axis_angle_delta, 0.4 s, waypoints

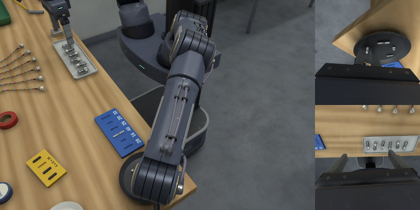R 445 4 991, 0 0 -100, 0 -100 0, 110. L 452 549 822, -30 -32 -90, 73 -69 0, 15. Camera 632 780 1431, -41 -54 -74, -80 60 0

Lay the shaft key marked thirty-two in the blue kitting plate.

right position: 0.0 0.1 0.0; rotation: 0.70 -0.71 -0.02 0.1
left position: 0.0 0.0 0.0; gripper: 0.0
